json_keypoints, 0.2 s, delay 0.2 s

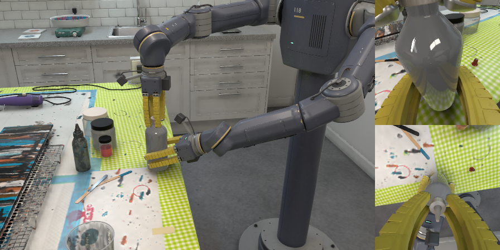R 787 -47 160, 0 0 -100, -73 -68 0, 29. L 792 -57 44, 50 -78 -38, -84 -54 0, 65. Camera 1333 784 610, -57 -71 -42, -78 63 -1
{"right": {"points": [786.2, -46.9, 280.2, 804.4, -30.7, 160.2, 768.8, -64.1, 160.3]}, "left": {"points": [731.7, 36.2, 89.0, 756.0, -80.2, 43.6, 827.2, -34.7, 43.7]}}

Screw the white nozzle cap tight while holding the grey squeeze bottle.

{"right": {"points": [785.9, -47.6, 279.8, 784.7, -24.1, 159.8, 788.0, -70.9, 159.8]}, "left": {"points": [731.4, 36.4, 89.8, 760.5, -76.8, 44.4, 821.9, -37.5, 44.5]}}
